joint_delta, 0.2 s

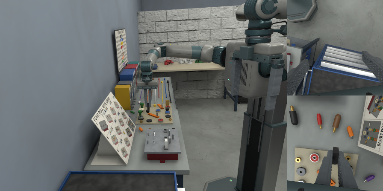R joints 98 46 -105 105 -87 80 -8, 595 -264 168, 0 0 -100, 91 -41 0, 13. L joints -17 127 23 96 126 -88 18, 510 491 449, 0 0 -100, 0 100 0, 128. Torso joints 816. Base. Camera 993 969 684, -27 -91 -33, -95 30 -5

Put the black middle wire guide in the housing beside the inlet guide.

R496416513497504500574487 L499497498505497505502500 T504 B500500500
